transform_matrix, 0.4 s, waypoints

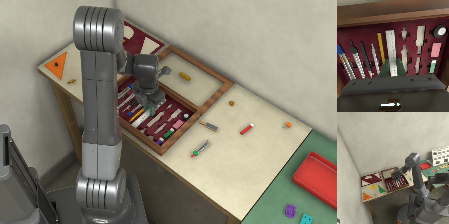R 267 339 24, 0 0 -100, 57 -82 0, 19. Base. Camera 109 -518 1148, 16 59 -79, 97 -25 0
matrix: 0.821 0.571 0.001 0.267 0.571 -0.821 -0.003 0.339 -0.001 0.003 -1.000 0.024; gripper: 0.019
base: 0.000 0.000 0.000

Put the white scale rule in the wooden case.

matrix: 0.821 0.571 -0.001 0.267 0.571 -0.821 -0.005 0.339 -0.004 0.003 -1.000 0.024; gripper: 0.034
